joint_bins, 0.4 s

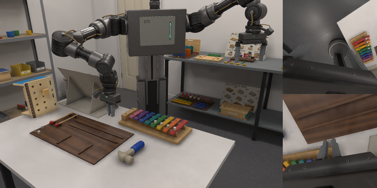R joints 81 47 -113 120 -67 -20 25, 390 -307 107, 0 -1 -100, -70 -72 0, 13. L joints 129 38 -130 97 -72 28 143, 537 353 401, 0 0 -100, 0 -100 0, 110. Torso joints 816. Base. Camera 1507 -284 643, -93 12 -36, 14 99 -3

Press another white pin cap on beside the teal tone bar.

128 74 132 116 119 132 174 0 128 128 128 128 128 128 128 255 128 128 128 128
